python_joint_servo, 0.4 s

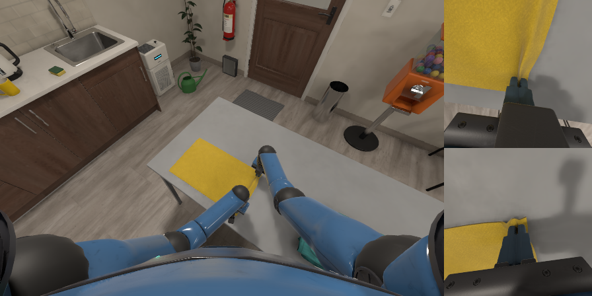R joints -1 26 42 0 -68 -145, 554 -210 804, 0 1 -100, -56 -83 -1, 3. L joints -47 10 66 0 -76 13, 354 -74 804, 0 0 -100, -56 -83 0, 4. Torso joints 826. Base. Head 0 56. Camera 101 0 1740, 56 0 -83, 0 -100 0
right.servo_j([-0.009, 0.455, 0.733, 0.006, -1.186, -2.535])
right.gripper.move(0.003)
left.servo_j([-0.814, 0.175, 1.156, -0.002, -1.334, 0.220])
left.gripper.move(0.004)
torso.move(0.826)
base.move(0.000, 0.000, 0.000)
head.move(0.000, 0.977)

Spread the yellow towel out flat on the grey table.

right.servo_j([-0.007, 0.479, 0.667, 0.004, -1.146, -2.537])
right.gripper.move(0.000)
left.servo_j([-0.815, 0.186, 1.116, 0.002, -1.305, 0.220])
left.gripper.move(0.001)
head.move(-0.002, 0.978)
